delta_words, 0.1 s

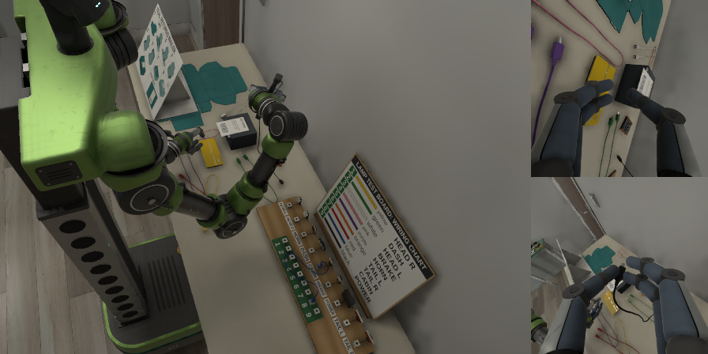R 61 795 889, 10 46 88, 94 26 -24, 6, tips 0 -9 146, 12 17 147, -12 10 145. L -171 1163 1010, 42 58 70, 44 -80 40, 18, tips 0 18 145, 12 -17 146, -12 -17 146. Base. Camera 1252, 6 81 59, 100 -7 0

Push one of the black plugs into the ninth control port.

R right 0 close 6t500511495i500500500m500479490 L right 0 tipaway 0 B500500500
